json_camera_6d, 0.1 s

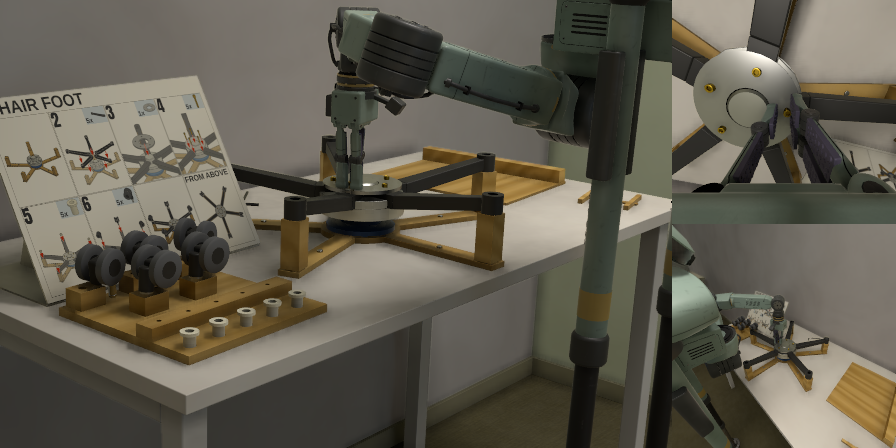R 28 -79 1829, -3 97 25, -39 22 -89, 16. Base. Camera 513, 3 -96 -26
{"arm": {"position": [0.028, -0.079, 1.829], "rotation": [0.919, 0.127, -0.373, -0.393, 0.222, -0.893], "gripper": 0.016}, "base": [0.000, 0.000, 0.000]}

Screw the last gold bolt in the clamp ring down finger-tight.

{"arm": {"position": [0.015, -0.083, 1.840], "rotation": [0.917, 0.133, -0.377, -0.399, 0.233, -0.887], "gripper": 0.015}, "base": [0.000, 0.000, -0.001]}
